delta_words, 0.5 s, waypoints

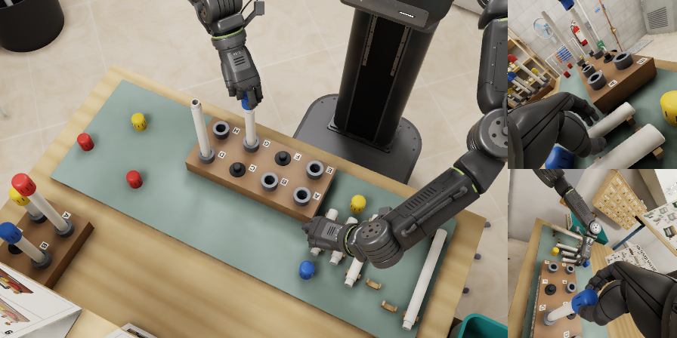R -34 893 627, 0 100 0, 39 0 -92, 23, tips 14 20 105, 20 55 105, 6 56 105, -9 36 47, -18 35 42. L 120 1113 410, -3 99 14, 89 9 -45, 27, tips 13 -19 104, 20 -59 105, 5 -58 105, -8 -34 55, -18 -33 50. Base. Camera 1155, -2 89 46, 100 3 0

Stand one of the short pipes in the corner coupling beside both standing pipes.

R down 20 close 14t502525492i498487496m499490496r500500500l500500500 L left 1 down 6 tipaway 0 close 10t500495500i500509500m500502500r500500500l500500500 B500500500
